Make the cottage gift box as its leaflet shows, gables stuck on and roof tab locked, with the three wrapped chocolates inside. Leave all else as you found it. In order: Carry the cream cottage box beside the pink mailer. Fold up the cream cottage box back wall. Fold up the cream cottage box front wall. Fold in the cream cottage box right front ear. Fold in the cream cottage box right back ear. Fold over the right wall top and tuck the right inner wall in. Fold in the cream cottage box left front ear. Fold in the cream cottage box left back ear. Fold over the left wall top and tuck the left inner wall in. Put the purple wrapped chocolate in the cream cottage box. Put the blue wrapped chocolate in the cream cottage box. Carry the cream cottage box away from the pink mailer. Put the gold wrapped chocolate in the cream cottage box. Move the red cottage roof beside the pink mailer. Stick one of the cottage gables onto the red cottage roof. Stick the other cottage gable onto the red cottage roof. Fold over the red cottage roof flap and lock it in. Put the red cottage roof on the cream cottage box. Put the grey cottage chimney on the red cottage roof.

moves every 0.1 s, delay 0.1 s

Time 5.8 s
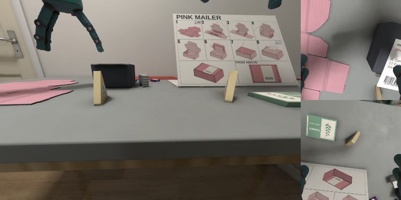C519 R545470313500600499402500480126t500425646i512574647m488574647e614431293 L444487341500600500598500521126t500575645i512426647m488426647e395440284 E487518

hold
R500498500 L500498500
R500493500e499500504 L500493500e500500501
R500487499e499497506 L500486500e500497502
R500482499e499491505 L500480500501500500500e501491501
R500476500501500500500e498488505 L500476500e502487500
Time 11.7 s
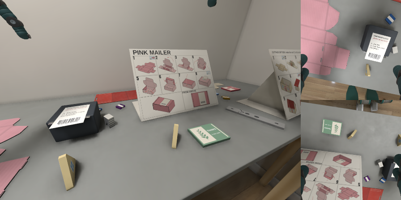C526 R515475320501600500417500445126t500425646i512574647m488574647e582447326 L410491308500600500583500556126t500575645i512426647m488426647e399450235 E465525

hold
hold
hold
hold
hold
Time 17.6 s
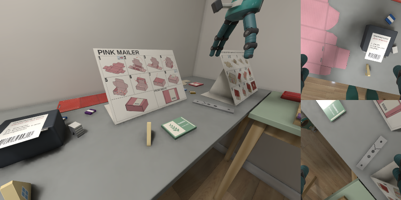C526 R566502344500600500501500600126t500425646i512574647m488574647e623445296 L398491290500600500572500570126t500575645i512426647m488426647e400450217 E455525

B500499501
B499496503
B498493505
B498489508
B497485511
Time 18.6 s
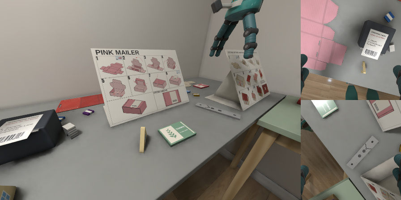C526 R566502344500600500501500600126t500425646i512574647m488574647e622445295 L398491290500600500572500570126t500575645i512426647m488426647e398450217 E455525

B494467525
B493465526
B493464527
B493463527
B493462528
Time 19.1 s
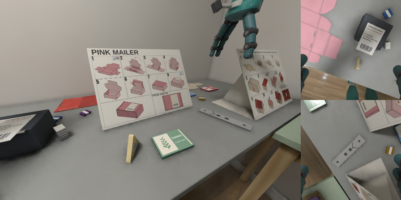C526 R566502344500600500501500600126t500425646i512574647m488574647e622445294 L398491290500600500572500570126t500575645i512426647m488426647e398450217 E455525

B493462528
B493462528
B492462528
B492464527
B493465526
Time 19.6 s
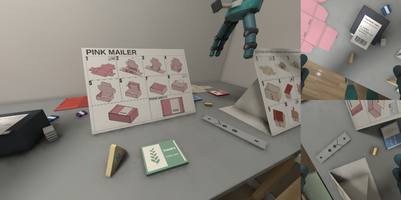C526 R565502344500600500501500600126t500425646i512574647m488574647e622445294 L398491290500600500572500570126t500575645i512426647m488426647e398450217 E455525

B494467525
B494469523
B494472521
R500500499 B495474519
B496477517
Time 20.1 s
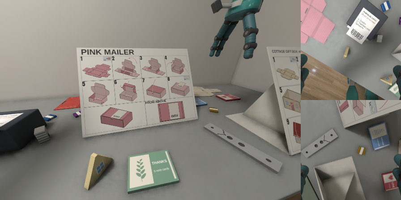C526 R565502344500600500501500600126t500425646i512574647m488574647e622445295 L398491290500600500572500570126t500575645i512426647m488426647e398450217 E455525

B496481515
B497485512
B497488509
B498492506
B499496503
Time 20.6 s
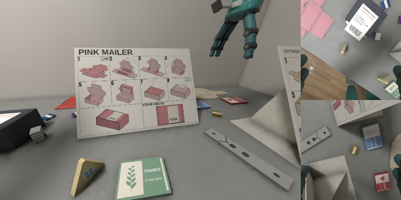C526 R566502344500600500501500600126t500425646i512574647m488574647e623445296 L398491290500600500572500570126t500575645i512426647m488426647e399450217 E455525

hold
hold
hold
hold
hold
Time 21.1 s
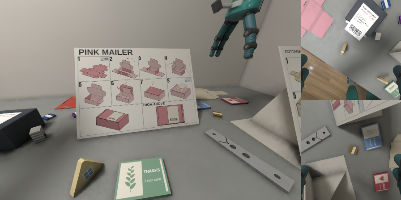C526 R566502344500600500501500600126t500425646i512574647m488574647e623445296 L398491290500600500572500570126t500575645i512426647m488426647e400450217 E455525

R500504500e496494499 L500506501
R499513501499500499500e490487495 L499517501499500499500e492518504
R499521501498500499500e484487492 L498527500498500498500e486531505
R499525500499500499500e481490489 L498528500e484535504
R499523500e483493486 L500520500e486530502
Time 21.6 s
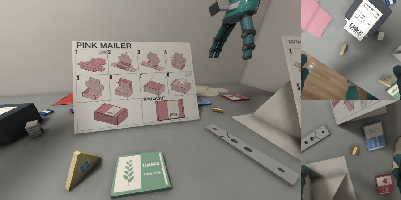C526 R565502344502600498501502600126t500425646i512574647m488574647e619434295 L397494291502600498572500570126t500575645i512426647m488426647e396450219 E455525

R501520499501500501500e485500486 L501515499501500501500e489527501
R501514499501500502500e496518488 L502510499501500502500e491525502
R501506499501500502500e505528492 L501502499501500502500e494517502
R501500500501500501500e507519496 L501497500e498506501
L501496500
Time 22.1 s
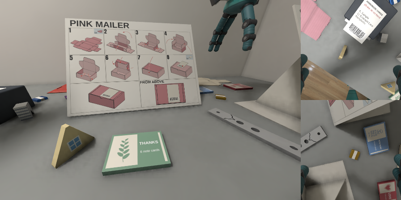C526 R564496345500600500501500600126t500425646i512574647m488574647e613426290 L397486292500600500572500570126t500575645i512426647m488426647e389451221 E455525

hold
hold
hold
R507502517t500508500i500492500m500492500
R512504534t500512500i500488500m500488500
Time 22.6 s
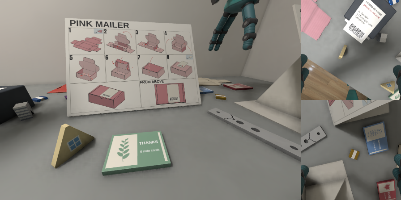C526 R564496346500600500501500600126t500425646i512573647m488573647e613427290 L397486292500600500572500570126t500575645i512426647m488426647e389451221 E455525

R511505541t500511500i500489500m500489500
R506506542t500509499i500490499m500490499
R500507541t500507500i500489500m500489500
R495507540t500506500i500489500m500489500
R490508539501501500500t500506500i500490500m500490500
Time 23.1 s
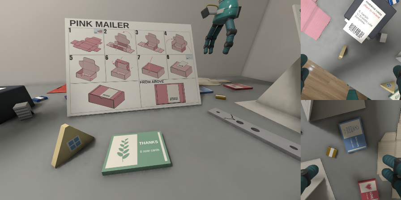C526 R568499368500600499501501600096t500442646i512554647m488554647e609430305 L397486292500600500572500570126t500575645i512426647m488426647e389451221 E455525

R488510538t500507500i500496500m500496500
R486513535t500507500i500496500m500496500
R484514531t500498500i500498500m500498500
R482515529t500505501i500491500m500491500
R482515528t500503500i500499500m500499500
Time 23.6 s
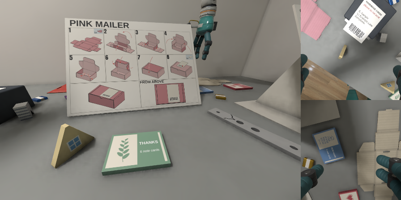C526 R561506388500600500502500600082t500448646i512547647m488547647e600438323 L397486292500600500572500570126t500575645i512426647m488426647e389451221 E455525

R482516528i500499500m500499500
R482516527t500502499i500503500m500503500
R481516527500501500500
R481516527
R482517527
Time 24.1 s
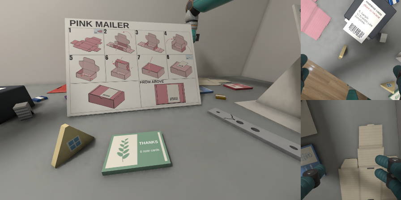C526 R551515403500600499503501600076t500453646i512545647m488545647e588449337 L397486292500600500572500570126t500575645i512426647m488426647e389451221 E455525

R483515525e470517517
R489509516e480509510
Re493501503
hold
hold
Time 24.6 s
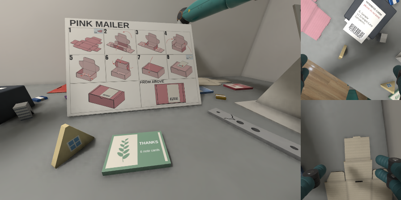C526 R546520412500600500503500600076t500453645i512546647m488546647e576457344 L397486292500600499572500570126t500575645i512426647m488426647e389451221 E455525

hold
hold
R500500501e498493500 Le500500501
Re497490498
Re497491499
Re497492499
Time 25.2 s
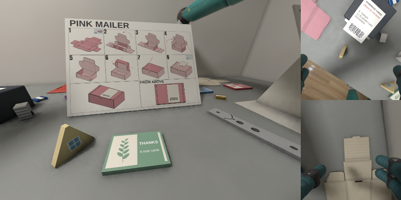C526 R545520412500600500503500600076t500453645i512546647m488546647e575454344 L397486292500600499572500570126t500575645i512426647m488426647e389452221 E455525

R500499500e497491499
Re496490499
hold
Re497494499
Re496492499
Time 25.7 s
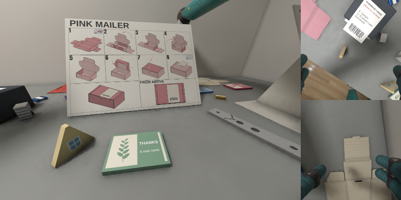C526 R545520412500600500503500600076t500453645i512546647m488546647e574450344 L397486292500600500572500570126t500575645i512426647m488426647e389452221 E455525

Re496492499
Re495491499
Re494491499
Re493490499
hold
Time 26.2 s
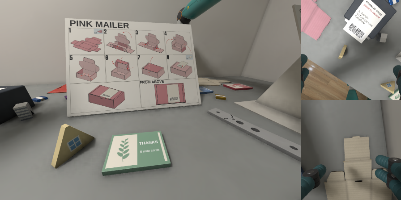C526 R546520412500600500503500600076t500453645i512546647m488546647e571445344 L397486292500600499572500570126t500575645i512426647m488426647e389452221 E455525

hold
R500501500
hold
hold
hold
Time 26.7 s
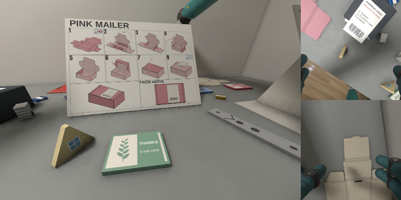C526 R546520412500600500503500600076t500453645i512546647m488546647e570444344 L397486292500600499572500570126t500575645i512426647m488426647e389452221 E455525

R501514505501499500500
R502528510500498500500e489517507
R502533510500498500500e491523508
R502532507e495522506
R501527503e497517505
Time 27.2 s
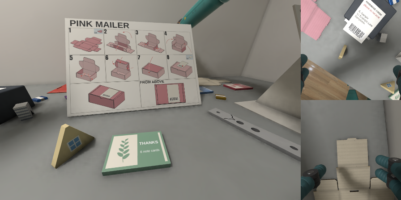C526 R546531415500600500501500600076t500453645i512546647m488546647e566450346 L397486292500600499572500570126t500575645i512426647m488426647e389451221 E455525

R500521501
R500516500
R500513500
R500508500
hold
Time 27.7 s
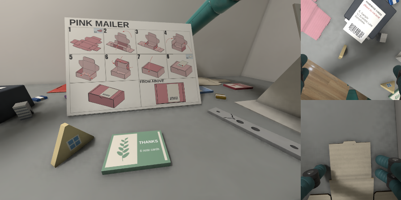C526 R546540416500600501501499600075t500453645i512545647m488545647e565456348 L397485292500600500572500570126t500575645i512426647m488426647e389451221 E455525

hold
Rm500501500
Rt500504500i500496500m500496500
R500504500t500512500i500488500m500488500
R500505500
Rt500512500i500488500m500488500
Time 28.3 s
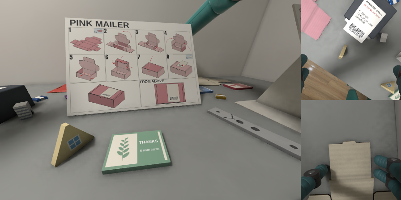C526 R546540416500600501501499600067t500457645i512541647m488541647e565456348 L397486292500600500572500570126t500575645i512426647m488426647e389451221 E455525

Rt500512500i500489500m500489500
Rt500511500i500495500m500495500
Rt500502500i500499500m500499500
Rt500507499i500494499m500494499
Rt500508499i500493499m500493499
Rt500509499i500493499m500493499
Rt500510498i500493499m500492499
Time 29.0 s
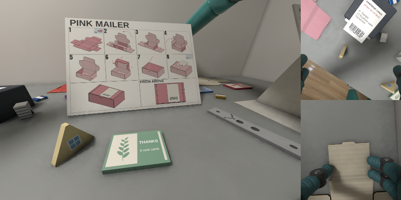C526 R546540416500600500501500600051t500465645i512532646m488533646e564456348 L397486292500600500572500570126t500575645i512426647m488426647e389451222 E455525

R501504499t500510498i500492499m500492499
R501503499t500509499i500492499m500491499
Ri500491499
Rt500510498i500490498m500490498
hold
Rt500512497i500489497m500489498
R501503499
R501499499t500513497i500488497m500488498
R501494499
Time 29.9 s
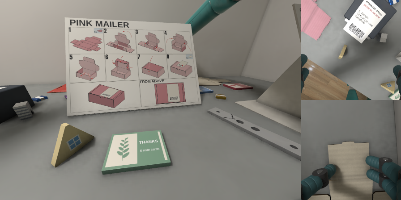C526 R546540416500600500501500600046t500468645i512530647m488532646e565456348 L397486292500600500572500570126t500575645i512426647m488426647e389451221 E455525

R501488500500500499500
R500484500500500498500
R500482500500500498500
R501480499500500497500
R502477498500501496500
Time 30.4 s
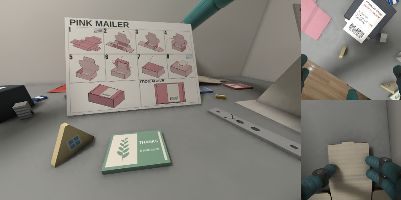C526 R547532416502600500500500600046t500468645i512530646m488531646e566453347 L397485292500600500572500570126t500575645i512426647m488426647e389451221 E455525

R502476498500501496500
R503474496499501495500
R504472494499502495500
R505470492500504494500
R506469491500504494500
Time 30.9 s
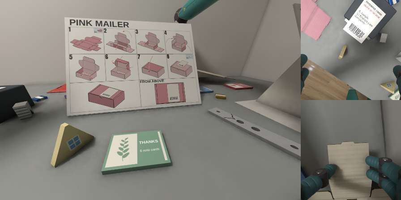C526 R548518413511599499503500600046t500468645i512530646m488531647e568447345 L397486292500600499572500570126t500575645i512426647m488426647e389451221 E455525

R506467490501505494500e507483493
R505467490501505495500e508486493
R505466489501506495500e509489493
R506467489502506495500e509491494
R505465490502506497500e509491493
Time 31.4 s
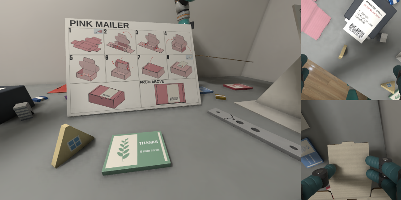C526 R552500408521598500513497599046t500468645i512530646m488531647e572440341 L397486292500600499572500570126t500575645i512426647m488426647e389452221 E455525

R505466490502506498500e509493493
R504465491503506499500
R504465491504506499500
R504465492504506500500
R504467492504505501500
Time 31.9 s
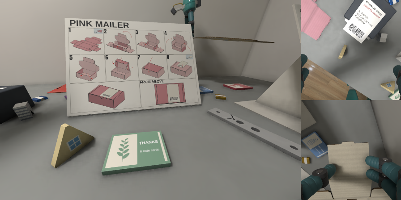C526 R554480403523597504524490597046t500468645i512530646m488531647e578436338 L397486292500600499572500570126t500575645i512426647m488426647e389451221 E455525

R502480495503503501500
R500493499
hold
R500501500499500499500
hold
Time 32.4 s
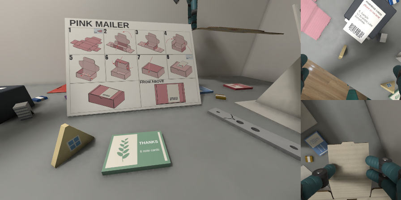C526 R554473401522597507528487595046t500468645i512530646m488531647e580435336 L397486292500600499572500570126t500575645i512426647m488426647e389451221 E455525

R500499500 L500499500
R500492500501500500500e501498500 L500491500501500500500e501494498
R500482499501500501500e502493500 L501480499501500501500e505483497
R501475498e502486500 L501472499501500501500e508474497
R502473499501500501500e499482499 L501471499501500501500e511470496
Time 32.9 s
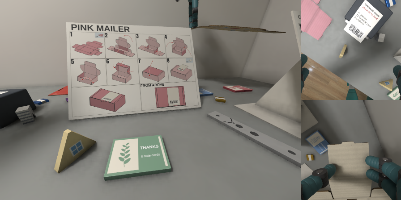C526 R555471400522597507528487595046t500468645i512530646m488531647e580438336 L398484291499600501572500570126t500575645i512426647m488426647e391452220 E455525

R500475500e497484500 L500475500e512472497
R499481500e494485500 L500483500e513475498
R498492501498500499500e493487500 L499493501499500499500e514480498
R497503502498500498500e492496502 L498505502498500498500e510492501
R498507502e495502503 L498508502
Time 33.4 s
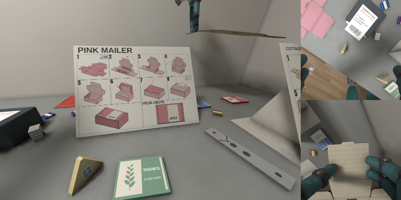C526 R556477399522597507529487595046t500468645i512530646m488531647e580445335 L398489290499600501572500570126t500575645i512426647m488426647e398453218 E455525

Re498504503
hold
hold
hold
B501502500
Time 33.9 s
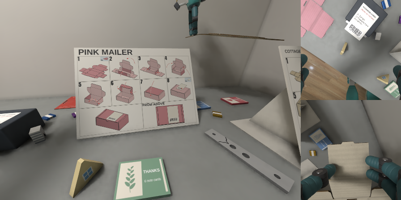C526 R556479400523597506528487595046t500468645i512530646m488531647e579446335 L398491290500600500572500570126t500575645i512426647m488426647e399454218 E455525

B503504500
B505507501
B506509501
B508512501
B510515501
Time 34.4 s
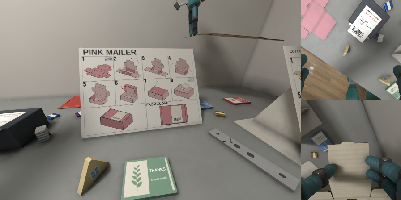C526 R556479400523597506528487595046t500468645i512530646m488531647e579446335 L398491290500600500572500570126t500575645i512426647m488426647e400453218 E455525

R499499500 B512518502
B513520502
B515522502
B517524502
B518526502
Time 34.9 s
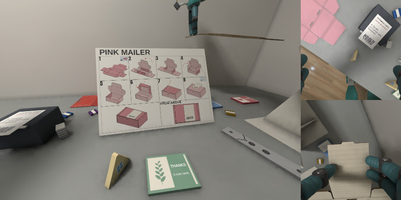C526 R556479400523597506528487595046t500468645i512530646m488531647e580446336 L398491290500600500572500570126t500575645i512426647m488426647e401453218 E455525

B519528502
B521530503
B522532503
B523534503
B524535503
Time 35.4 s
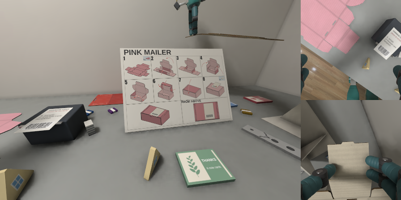C526 R556479400523597506528487595046t500468645i512530646m488531647e581446336 L398491290500600500572500570126t500575645i512426647m488426647e402453219 E455525

B524536503
L500500500 B525537503
B526538503
B526539504
B526539504
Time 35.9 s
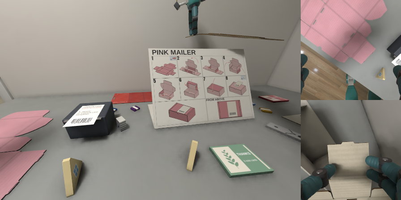C526 R556479400523597506528487595046t500468645i512530646m488531647e581446336 L398491290500600500572500570126t500575645i512426647m488426647e402453219 E455525

B527540503
B527540503
B527539504
B527539504
B526539503
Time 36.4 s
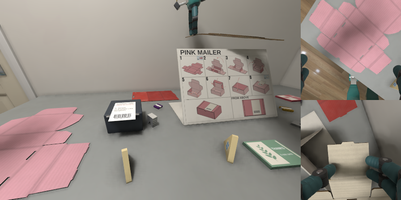C526 R556478400523597507528487595046t500468645i512530646m488531647e582446336 L398491290500600500572500570126t500575645i512426647m488426647e402453219 E455525

B526538503
B525537503
B524536503
B523535503
B523533503
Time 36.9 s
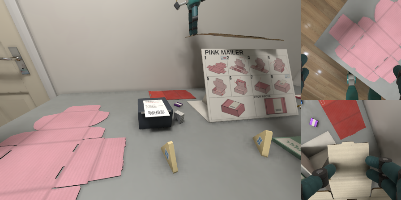C526 R556479400523597506528487595046t500468645i512530646m488531647e581446336 L398491290500600500572500570126t500575645i512426647m488426647e402453219 E455525

B522531503
B520530503
B519528503
B518526502
B516524502
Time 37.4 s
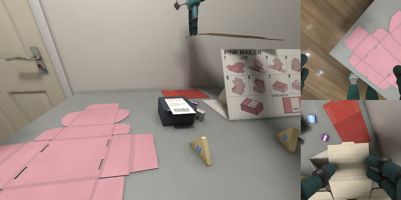C526 R556478400523597507528487595046t500468645i512530646m488531647e581446336 L398491290500600500572500570126t500575645i512426647m488426647e401453219 E455525

B515522502
B513519502
B511517501
B510514501
B508512501
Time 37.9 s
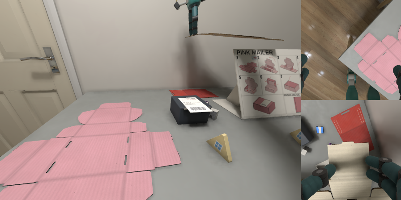C526 R556478400523597506528487595046t500468645i512530646m488531647e580446336 L398491290500600500572500570126t500575645i512426647m488426647e401453218 E455525

B506509501
B504506501
B503504500
hold
hold
